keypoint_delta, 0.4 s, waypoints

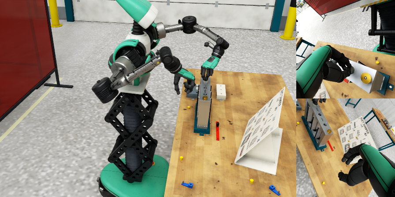R 162 659 1259, -2 100 -1, 91 2 42, 29, tips 16 25 124, 24 69 125, 7 69 125, -10 40 66, -21 39 59. L 345 781 1658, 0 100 -1, 76 0 65, 1, tips 15 -38 124, 24 -53 125, 6 -55 125, -10 -40 62, -21 -40 56. Base. Camera 1012, 0 49 87, 100 0 0

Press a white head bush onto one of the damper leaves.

R501501499496499499505499503t500500500i500500500r500500499l500500500 L500517500496500499503500505t500498500i500500500m500499500r500500501l500501501 B500500500
